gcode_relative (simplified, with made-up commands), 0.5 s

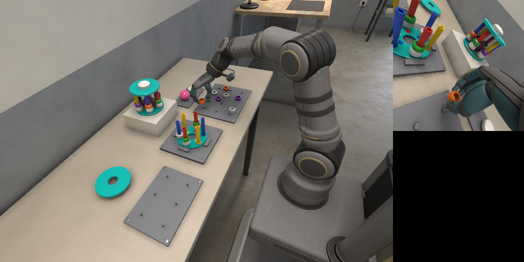R 476 -159 62, 0 0 -100, 85 52 0, 19, tips 13 23 104, 18 54 105, 3 55 105. Base. Camera 163 454 545, 36 -63 -68, -90 -44 -7

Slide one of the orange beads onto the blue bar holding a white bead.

G91 G1 X1.1 Y94.1 Z49.4 A0.0 B0.0 C0.0 S3.8
